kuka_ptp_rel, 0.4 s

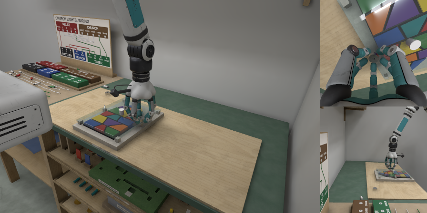R joints 1 39 115 0 25 -15, 528 -6 68, 1 0 -100, 97 24 1, 34, tips 0 -25 147, 24 -7 147, 15 20 146, -15 20 147, -24 -7 146. Torso joints 812. Base. Camera 20 -423 438, 75 49 -44, 57 -82 5

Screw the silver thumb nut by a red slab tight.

PTP_REL {A1 0.07, A2 0.16, A3 -0.28, A4 0.41, A5 0.31, A6 -44.41}
GRIP(33.5)
